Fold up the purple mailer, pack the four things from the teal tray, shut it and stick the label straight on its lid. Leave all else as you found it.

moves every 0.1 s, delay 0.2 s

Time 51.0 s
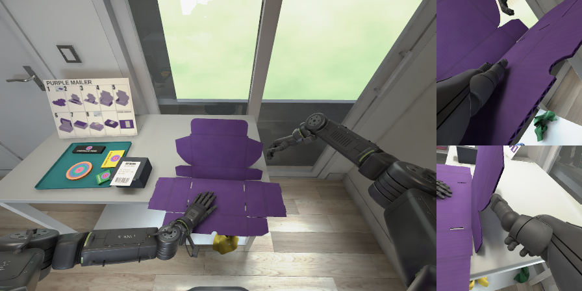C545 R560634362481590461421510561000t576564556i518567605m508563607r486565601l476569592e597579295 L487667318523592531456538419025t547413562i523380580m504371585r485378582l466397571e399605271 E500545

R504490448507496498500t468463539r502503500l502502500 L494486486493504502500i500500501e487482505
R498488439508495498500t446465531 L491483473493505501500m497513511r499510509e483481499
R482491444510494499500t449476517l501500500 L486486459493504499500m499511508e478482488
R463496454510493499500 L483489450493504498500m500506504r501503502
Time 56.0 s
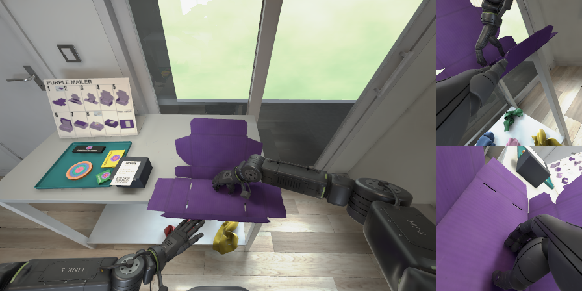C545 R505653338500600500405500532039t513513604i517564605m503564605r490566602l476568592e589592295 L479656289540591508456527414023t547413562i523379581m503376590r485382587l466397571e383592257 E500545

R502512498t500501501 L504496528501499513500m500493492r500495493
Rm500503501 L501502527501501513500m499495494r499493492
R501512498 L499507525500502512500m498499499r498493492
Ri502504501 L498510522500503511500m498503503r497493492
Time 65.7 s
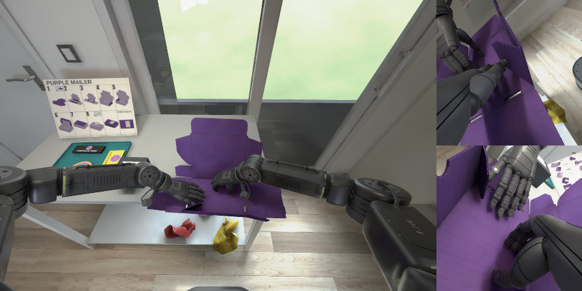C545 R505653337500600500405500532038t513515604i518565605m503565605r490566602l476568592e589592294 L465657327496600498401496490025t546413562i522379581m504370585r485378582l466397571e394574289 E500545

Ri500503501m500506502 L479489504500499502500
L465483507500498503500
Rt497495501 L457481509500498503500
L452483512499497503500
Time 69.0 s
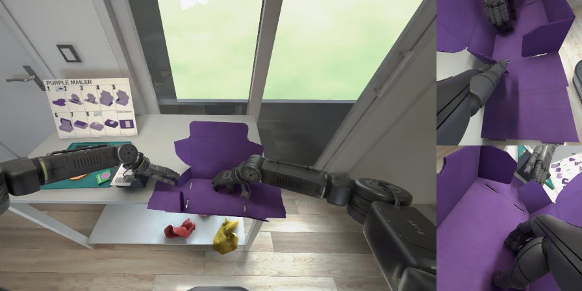C545 R505653337500600500405500532040t512513605i518566606m504566605r490566602l476568592e589592294 L443649337492596474411482458025t546413562i522379581m504370585r485378582l466397571e390568286 E500545

L528496481498492499500
Rt504501500 L528497484499492499500i502500500
L528499489500491499500
L528503495501490499500i499500501m501501500
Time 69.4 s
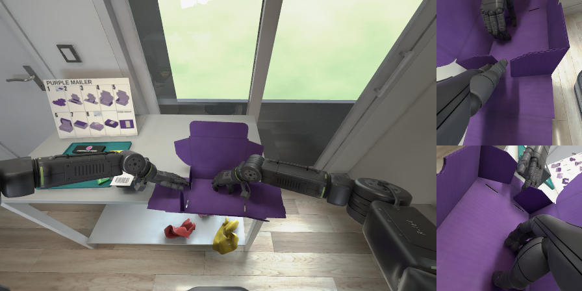C545 R505653337500600500405500532041t512512604i518566605m503566605r490566602l476568592e589592294 L452649330495596471416480449025t546413562i523379581m504370585r485378582l466397571e390565286 E500545

L526507502502490499500m501500500
Rt505502501 L523509506503490498500m501500500
L520509507504490496500i500500499m501499498
L515507505504492496500m500499497
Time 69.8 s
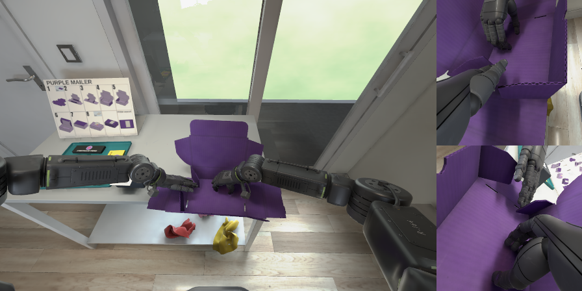C545 R505653337500600500405500532041t512512604i518566605m503566605r490566602l476568592e589592295 L462649327499596472423481439024t547413562i523379581m503372588r485378582l466397571e393564290 E500545

Rt505502500 L509504503i500499498
Rm499505502 L504502502501498499500i500499499
L501501501i500498498m500497495
Ri500500501 L493496496500500500500m500497495r501500500
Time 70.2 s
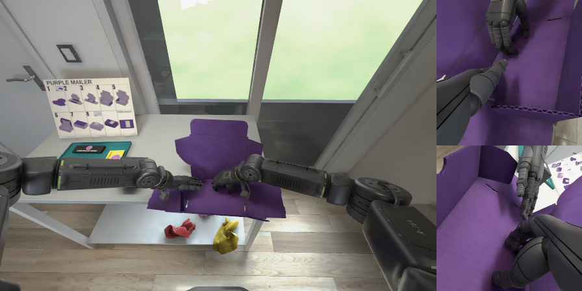C545 R505653337500600500405500532040t512513605i517566605m503566605r490566602l476568592e589592295 L468652329505597476429487431023t547413562i523381583m504374589r485378582l466397571e395567291 E500545

L481489488501501500500i500498498m500497494e483490484
L468484483504503500500e472484472
L457484483506505499500m500497493
L450488489508508498500m500498497e467492456
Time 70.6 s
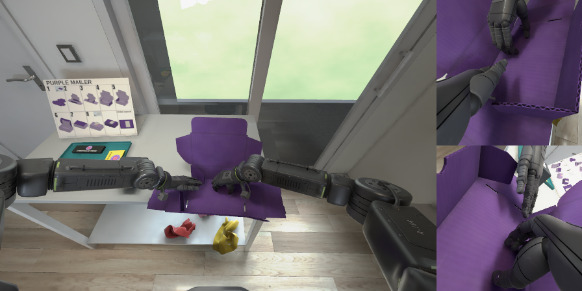C545 R505653337500600500405500531040t513513605i518566606m504566605r490566602l476568592e589592294 L465651328505597477429488431025t547413562i523379581m504372587r485378582l466397571e392566289 E500545

L447493499510510497500m500501502e471502454
Ri500500499 L451500514509513499500m500502504
L461506533507515501500
L473510548505516502500m500501502
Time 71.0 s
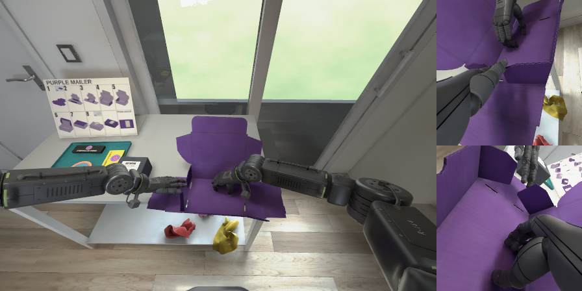C545 R505653337499600500405499532040t513513605i518566606m504566606r490566602l476568592e589592295 L449646324506599486423496436026t547413562i523379581m504370582r486378582l466397571e381562275 E500545

Rt503502500 L482512556504517501500m500500501
L491512558504517500500
Ri500500501m498505502 L501513558505517499500
L514512551505516499500e543523542
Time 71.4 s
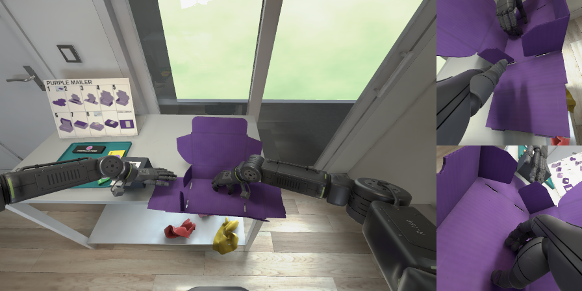C545 R505654337500600500405500532040t513513605i518566605m504566605r490566602l476568592e589592295 L437649338503600492413499452025t547413562i523379581m504371586r486378582l466397571e384568277 E500545

L527512539505514499500
Rt502503500 L537509525506511499500
Rm499505502 L543508513505509499500
Rt502503500 L537506501504506499500
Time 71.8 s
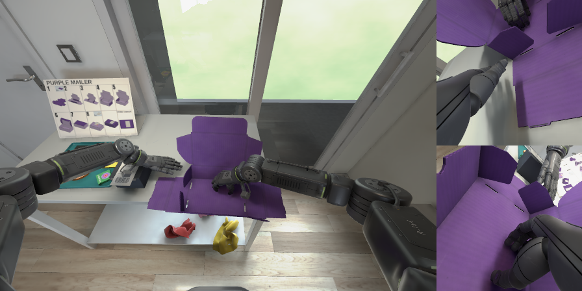C545 R505653337500600500405500532040t513513604i518565605m503566605r490566602l476568592e589592294 L440653356505600496405503470025t547413562i523379581m504371586r486378582l466397571e397577291 E500545

Ri500499500 L524503492
L511501486502501499500
L504500483
L501501485i501500500
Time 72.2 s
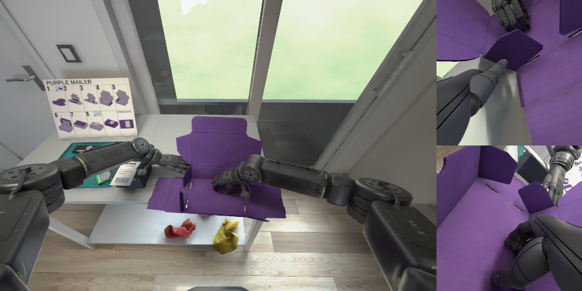C545 R505653337500600500405500532040t513513604i518566605m503566605r490566602l476568592e589592294 L453655358506600500403506478025t547413562i523379581m504371586r486378582l466397571e403580295 E500545

Rt501503500
L501501496i502500500
Rt501504500 Li503500500
Rm500504502
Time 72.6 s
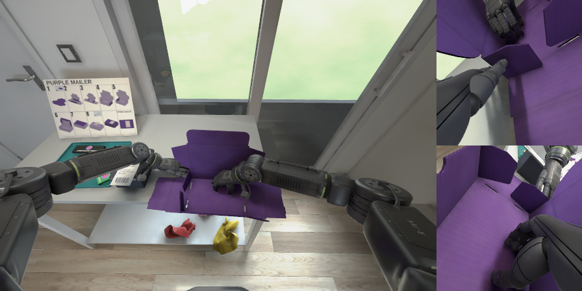C545 R505653337500600500405500532040t513513604i518566605m503566605r490566602l476568592e589592294 L454655354507600502403507478025t547413562i521379581m504371586r486378582l466397571e400579292 E500545

Li504501500
Li504501499
Li505501500
Rt500504500 Li505500498
Li505500498
L500501499500501501500i505499497
Li506499496
Li506498495
Li506498495
Rt499505500 Li506499496
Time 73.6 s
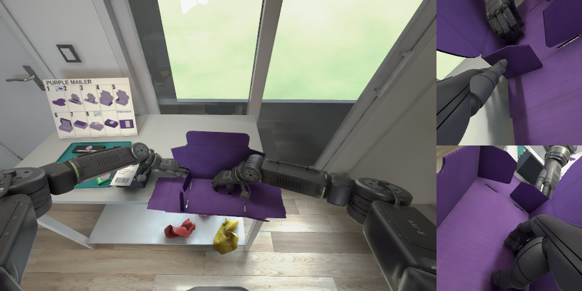C545 R505653337500600500405500532040t513513605i518566605m503566605r490566602l476568592e589592294 L454655353507600501403507478025t547413562i521380582m504371586r486378582l466397571e399579292 E500545

L502499499i506498496e500510496
Le500519491
Le501526488
R503511498 Li507498497e502527487
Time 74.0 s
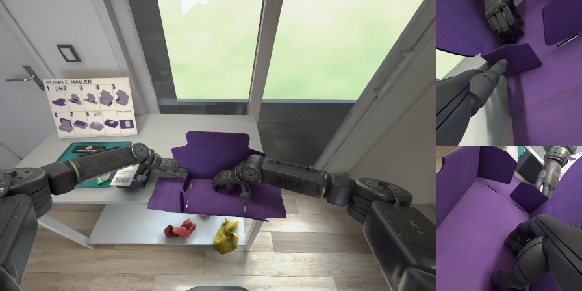C545 R505653337500600500405500532040t513513605i518566605m503566605r490566602l476568592e589592294 L454656353506600501403506478024t547413562i522381581m504371586r486378582l466397571e400580291 E500545

Le504529486
Rt498505500 Li507498498e507530487
L502499499e510529488
Le512529488
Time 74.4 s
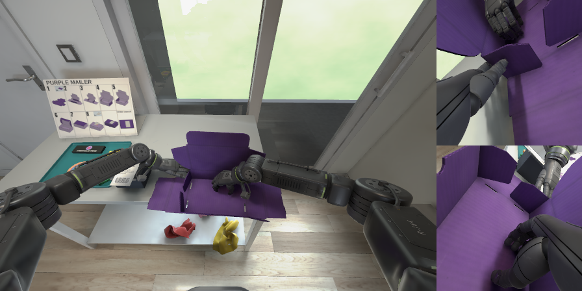C545 R505653337500600500405500532040t513513605i518566605m503566605r490566602l476568592e590592294 L454656353506600501403506478024t547413562i522381580m504371586r486378582l466397571e400589287 E500545

Rt498505499i499498501 L497499503e513523493
L489499511500500500500i506498499
L476497513499499501500
Rt500501500 L462494510497496502500i500500502
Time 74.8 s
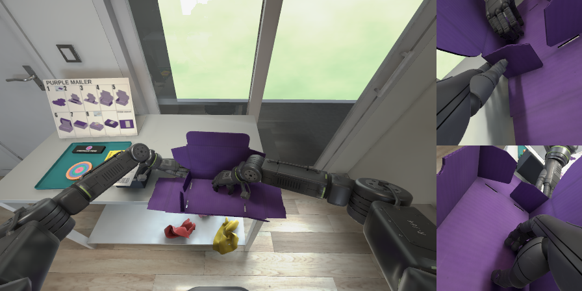C545 R505653337500600500405500532040t513513605i518566605m503566605r490566602l476568592e589592294 L454655354506600501403506478025t547413562i524380580m504371586r486378582l466397571e404599283 E500545

R502512499t501497501 L458491494496492503500i495502503
Rt501496500m500503501 L464489473495488503500
Rt501495500i500499499 L475487453495485502500i496500500
Rt501495500 L485487442495483501500i498499498
